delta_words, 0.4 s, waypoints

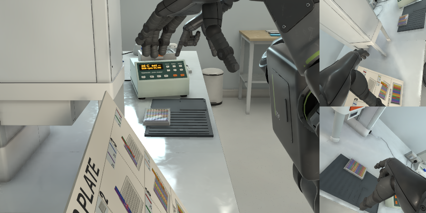R 111 209 1177, 0 100 0, -100 0 5, 72, tips 15 -12 123, 15 105 124, 6 43 74, -10 40 66, -21 39 60. L 48 116 568, 0 100 1, 66 1 -75, 96, tips 15 30 113, 21 -123 112, 4 -123 114, -12 -124 110, -29 -120 89. Base. Camera 1280, 0 31 95, 100 1 0

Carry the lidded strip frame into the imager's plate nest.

R right 1 down 1 away 3 tipaway 0t500500500i500500501m500500500r500500500l500500500 L right 1 up 1 away 4 tipaway 0t501500500i500499500m500500500r500500500l501499500 B501503500
